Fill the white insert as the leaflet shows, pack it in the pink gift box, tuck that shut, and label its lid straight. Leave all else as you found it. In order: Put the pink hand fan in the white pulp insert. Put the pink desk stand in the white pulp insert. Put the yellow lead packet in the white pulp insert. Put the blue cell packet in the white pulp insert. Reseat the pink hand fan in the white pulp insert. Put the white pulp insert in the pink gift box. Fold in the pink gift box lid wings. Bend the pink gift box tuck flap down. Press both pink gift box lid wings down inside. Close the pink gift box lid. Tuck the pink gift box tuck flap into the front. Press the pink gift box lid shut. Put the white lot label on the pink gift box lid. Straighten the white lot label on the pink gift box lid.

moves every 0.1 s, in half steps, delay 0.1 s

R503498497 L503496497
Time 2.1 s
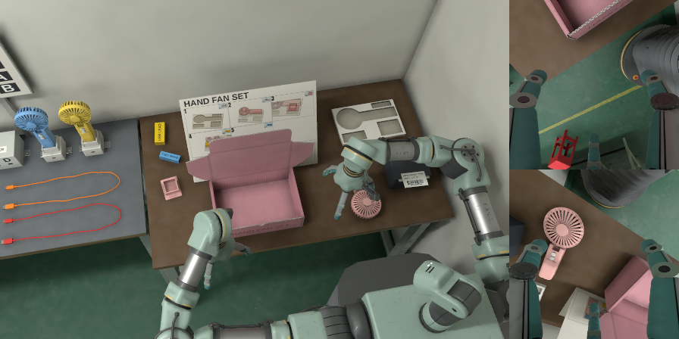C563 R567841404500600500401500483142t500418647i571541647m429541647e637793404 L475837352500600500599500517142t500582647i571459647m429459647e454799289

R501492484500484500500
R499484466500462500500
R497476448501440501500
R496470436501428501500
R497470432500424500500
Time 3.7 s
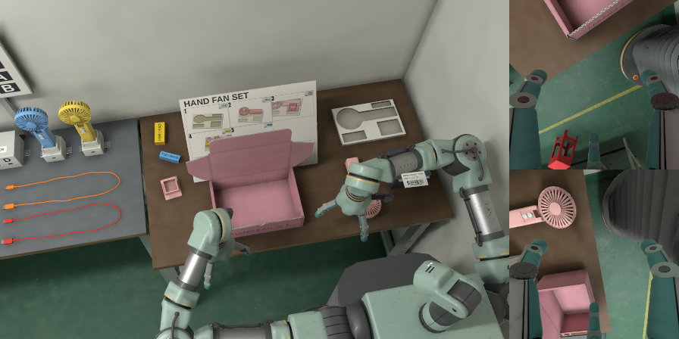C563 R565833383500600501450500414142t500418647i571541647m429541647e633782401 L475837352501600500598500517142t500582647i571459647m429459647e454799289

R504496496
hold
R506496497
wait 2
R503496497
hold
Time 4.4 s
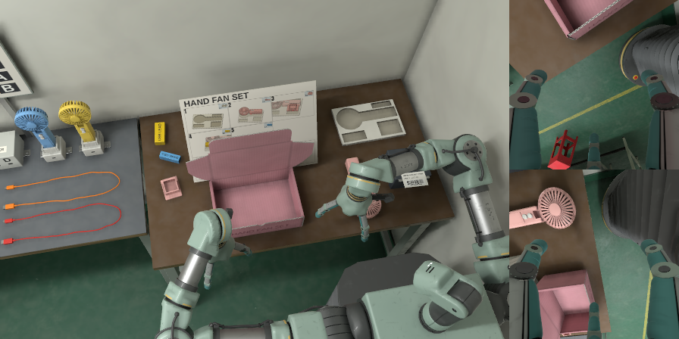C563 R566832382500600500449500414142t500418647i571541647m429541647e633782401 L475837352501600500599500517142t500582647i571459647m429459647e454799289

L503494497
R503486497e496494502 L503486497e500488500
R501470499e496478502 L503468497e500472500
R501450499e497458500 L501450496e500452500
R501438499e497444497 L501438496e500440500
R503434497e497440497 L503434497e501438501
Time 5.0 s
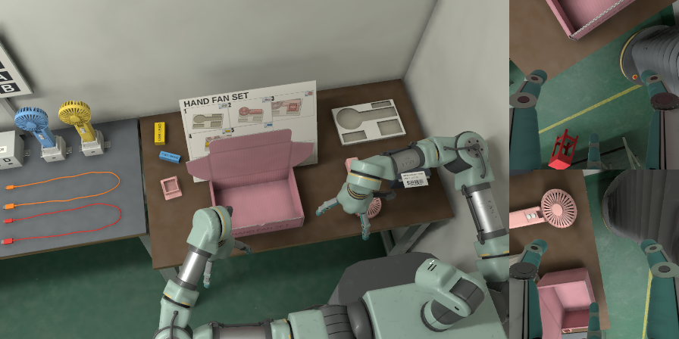C563 R566827382500600500449500414142t500418647i571541647m429541647e633779401 L475832352501600500599500517142t500582647i571459647m429459647e454796289

R503438497e499444499 L503438497e500440503
R504450498e499452501 L501450499e499448501
R503468500e497468503 L501468499e500464500
hold
hold
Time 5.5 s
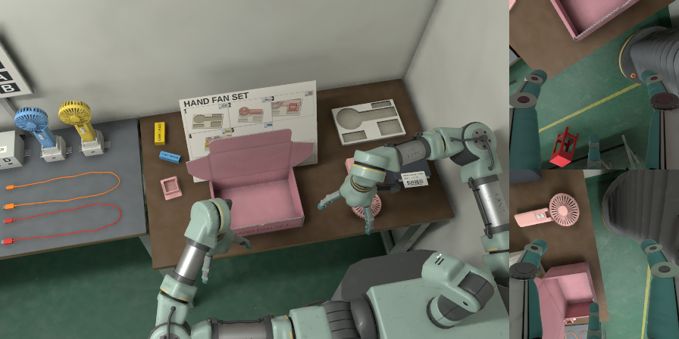C563 R566817382500600500449500414142t500418647i571541647m429541647e633767401 L475822352501600500599500517142t500582647i571459647m429459647e454784289

hold
R503496497
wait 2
B501502500
B503507501
L500496497 B507516503
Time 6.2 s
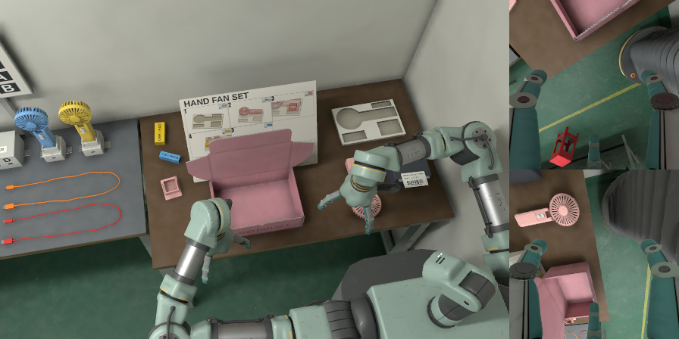C563 R565817382499600501450500414142t500418647i571541647m429541647e632767401 L474821352500600500598500517142t500582647i571459647m429459647e453784289

B511525505
B515534507
B519542508
B521548509
B523552510
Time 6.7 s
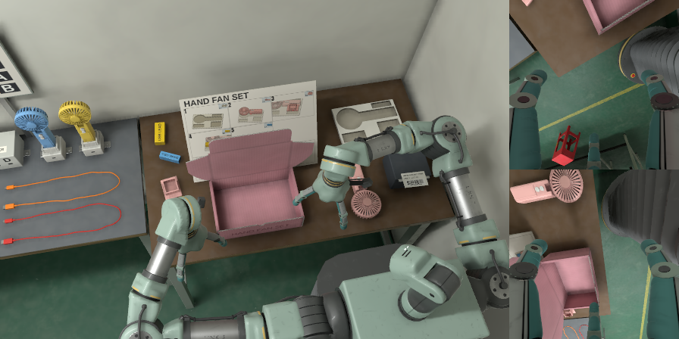C563 R542817387500600500452500412142t500418647i571541647m429541647e608767407 L452822354500600500598500520142t500582647i571459647m429459647e433784290

B525556511
B526558512
B525559512
B525558511
B525556510
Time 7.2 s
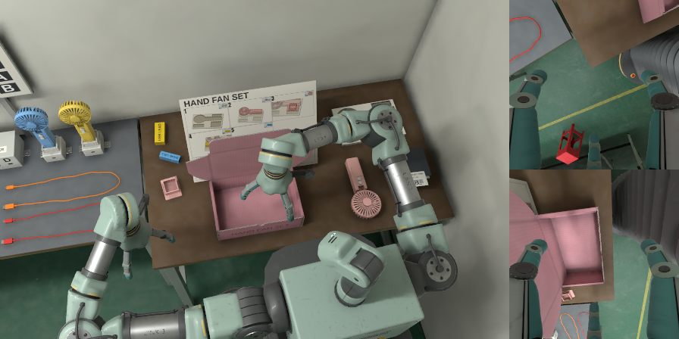C563 R509817392500600500455500411142t500418647i571541647m429541647e579767414 L420822356501600500597499524142t500582647i571459647m429459647e407784291

B523552510
B521547509
B518541508
B515534507
B511525505
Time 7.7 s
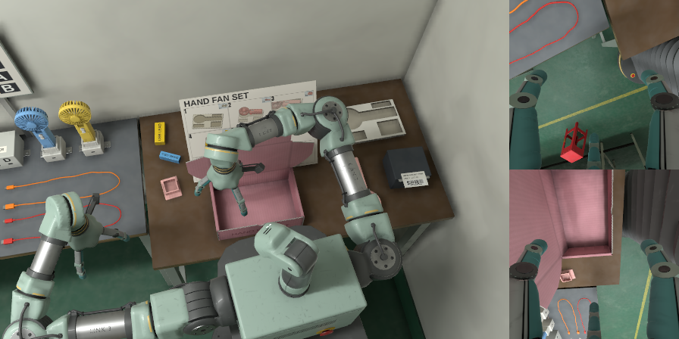C563 R477817395500600500458500409142t500418647i571541647m429541647e542767421 L389822356501600500596499527142t500582647i571459647m429459647e376784291

B507516503
hold
hold
hold
hold
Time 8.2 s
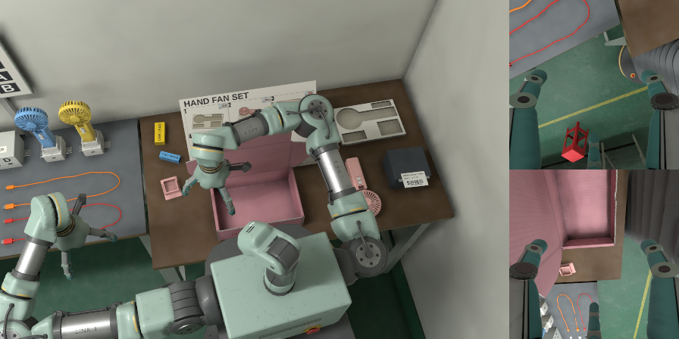C563 R473817395499600500459500409142t500418647i571541647m429541647e538767422 L386821356500600500596500528142t500582647i571459647m429459647e371784291

hold
hold
hold
hold
hold
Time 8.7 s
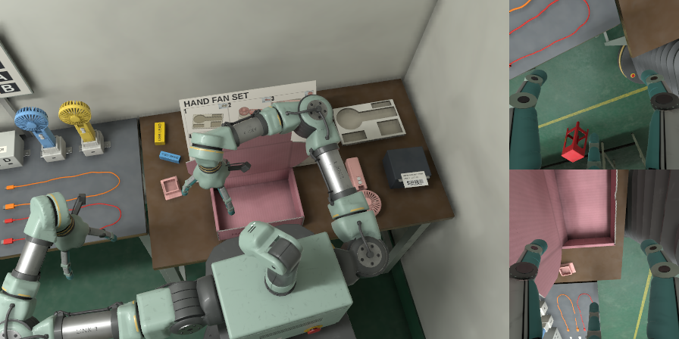C563 R472817395500600500459500409142t500418647i571541647m429541647e537767421 L385822356501600500596499528142t500582647i571459647m429459647e371784291

R554512501501474502500t500507500i494496500m506496500 L503496497
R602526504503450503500t500512500i490494500m510494500
R643538506504430502500t500511500i490494500m510494500
R661542505504422502500t500509499i491495499m509495499
R666542504504418502500t500506500i491495500m509495500
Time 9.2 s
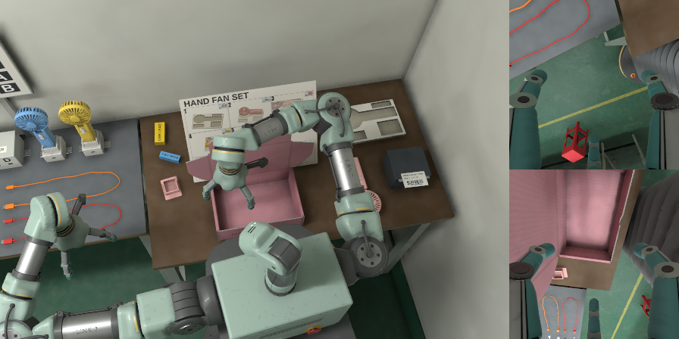C563 R487821397498600502484502401124t500430647i560535647m440535647e549769425 L385822356501600500596499528142t500582647i571459647m429459647e371784291

R666544504504418502500t500505500i490495500m510495500
R663544504504418502500t500506500i490494500m510494500
R663542507503418500500t500507500i490494500m510494500
R662542515503418500500t500508500i490494500m510494500
R660542528504418502500t500508500i490495500m510495500
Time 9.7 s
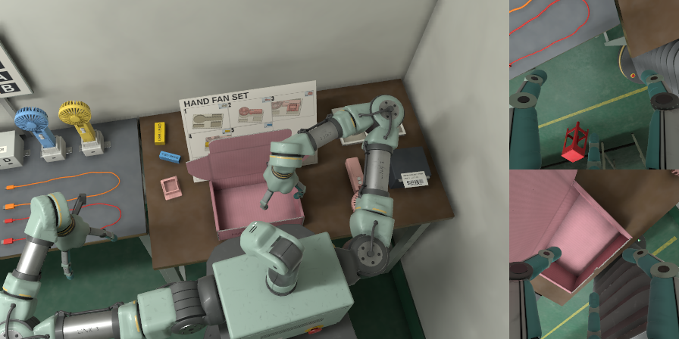C563 R519831399495600503540505408095t500440647i546527647m454527647e583774426 L385822356501600500596499528142t500582647i571459647m429459647e371785291

R656542545504418502500t500508500i496498500m504498500
R652542559504416502500t500508500i496498500m504498500
R647542568504416502500t500509500
R645542575504418502500t500499500
R642540578505418503500t500505499i490494498m510494498
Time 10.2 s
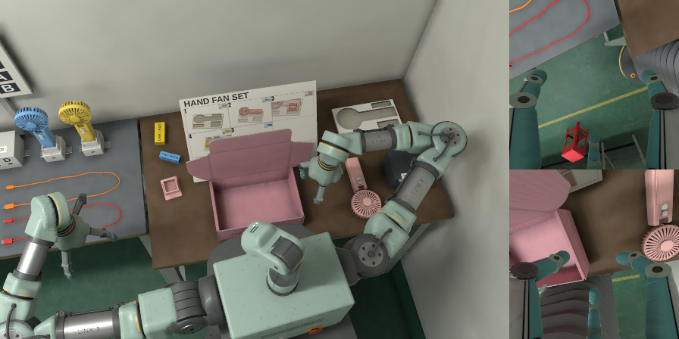C563 R552840411492600501586508449075t500452647i539523647m461523647e627781404 L385822356501600500596499528142t500582647i571459647m429459647e371785291

R642540581505418503500t500504500i500499500m500499500
R642540581507416502500t500508499i494496499m506496499
R641542579506418500500t500502501i504502501m496502501
R626550568506428500500
R604554553504444502500t500499500
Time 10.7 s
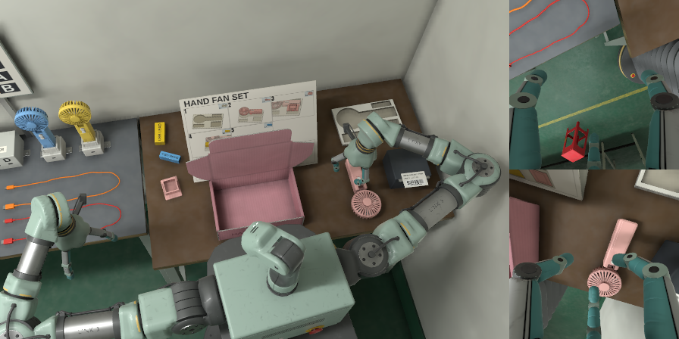C563 R577848427489599499599511497066t500457647i535520646m465520646e641786389 L385822356501600500596500528142t500582647i571459647m429459647e371784291

R567544532503464500500
hold
R514508504
hold
hold
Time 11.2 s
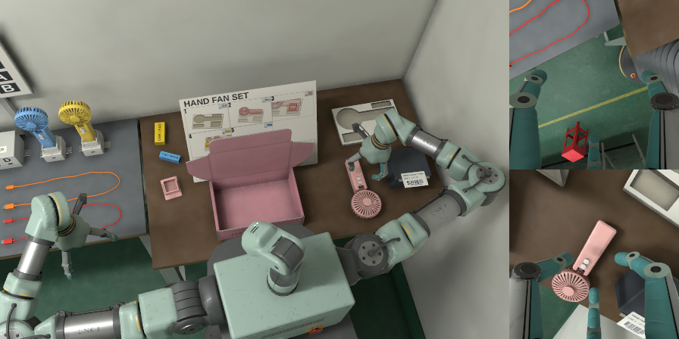C563 R588855432489599498598511518071t500457646i537521647m462521647e644789384 L385822356500600500596500528142t500582647i571459647m429459647e371784291

hold
E494499
E475498
E447496
E415493
E385490
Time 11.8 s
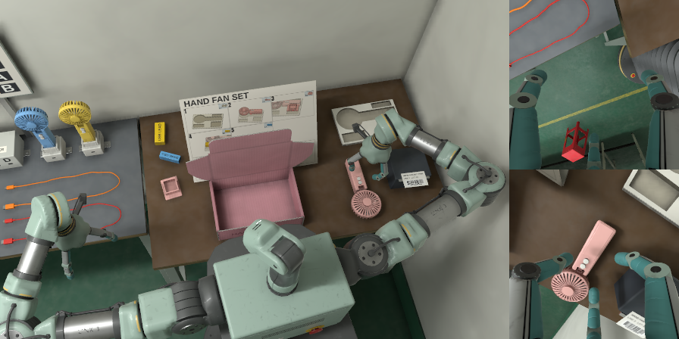C563 R588855432490599498598511518071t500457646i537521647m462521647e644789384 L385822356500600500596500528142t500582647i571459647m429459647e371784291

E361488
E346487
E340487
E343487
E355488
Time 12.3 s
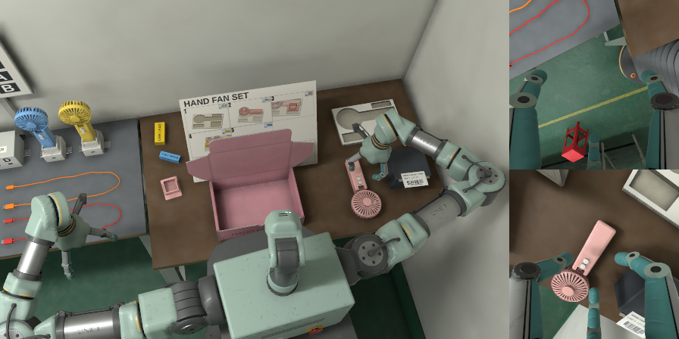C563 R588855432489599498598511518071t500457646i537521647m462521647e644789384 L385822356500600500596500528142t500582647i571459647m429459647e371784291

E375490
E403492
E437495
hold
hold
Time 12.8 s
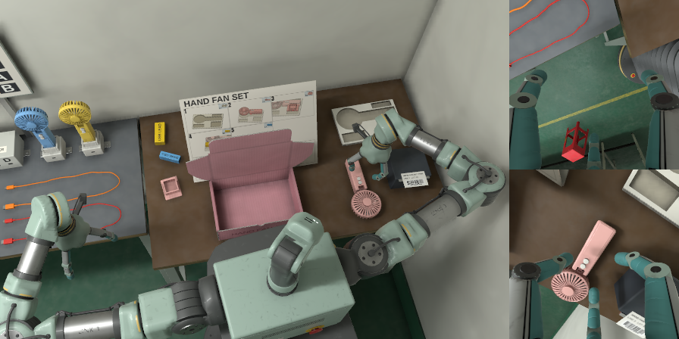C563 R588855432489599498598511518071t500457646i537521647m462521647e644789384 L385822356500600500596500528142t500582647i571459647m429459647e371784291

hold
hold
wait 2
R499502498
R496526498
R493554500
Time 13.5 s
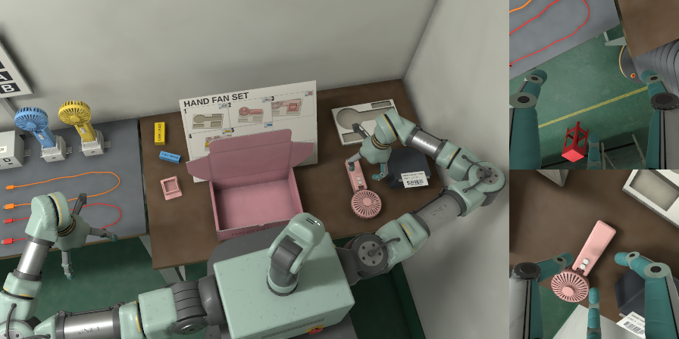C563 R588855432489599498598511518071t500457646i537521647m462521647e644789384 L385822356500600500596500528142t500582647i571459647m429459647e371784291

R492570499
R493572498
R492556496
R490538497
R492518496
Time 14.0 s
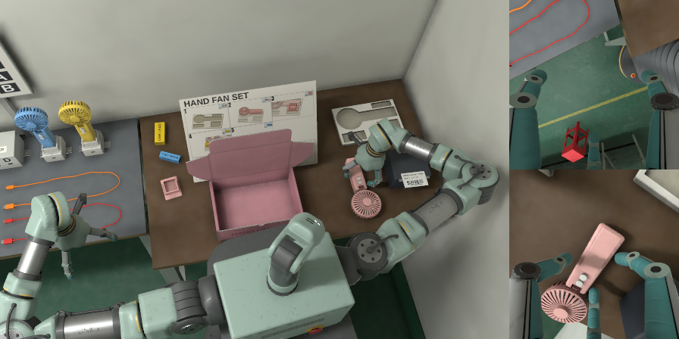C563 R586868432490599498598511518071t500457646i538521647m462521647e642792387 L385822356500600500596500528142t500582647i571459647m429459647e371784291

Re496496508
R498500497
hold
hold
Rm499500499
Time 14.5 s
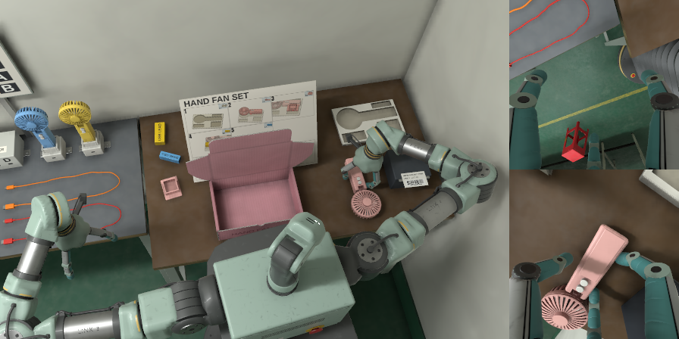C563 R585869432490599498598511518071t500457646i538522647m462522647e642792388 L385822356500600500596500528142t500582647i571459647m429459647e371784291

Rt500511501
Rt500507504
Rt500507503
Rt500507503
Rt500510501
Rt500511500
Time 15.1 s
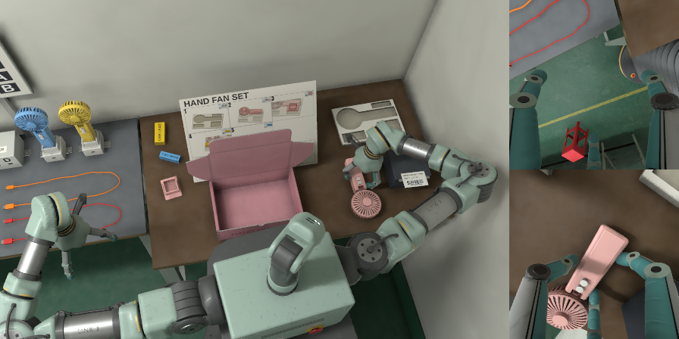C563 R585869432489599498598511518064t500467650i538522647m462522646e642792388 L385822356500600500596500528142t500582647i571459647m429459647e371784291

Rt500513499
Rt500514498
Rt500515497
Rt500513497
Ri500495499m501496500
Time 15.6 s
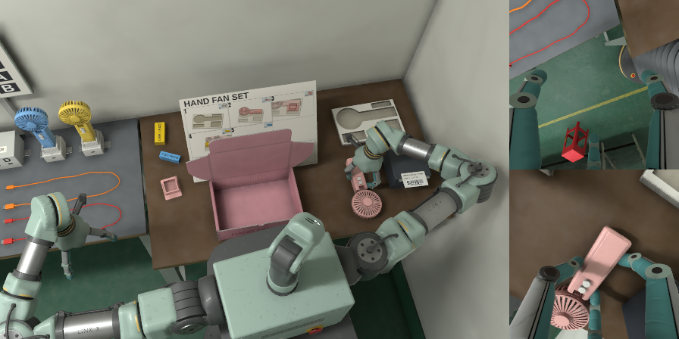C563 R585869432489599498598511518062t500474652i538525647m461525646e642792388 L385822356501600500596500528142t500582647i571459647m429459647e371784291

Rt500510497i500494499m501495500
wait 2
R502484499
R503466500
R506436511500508500500
R512416526500518500500
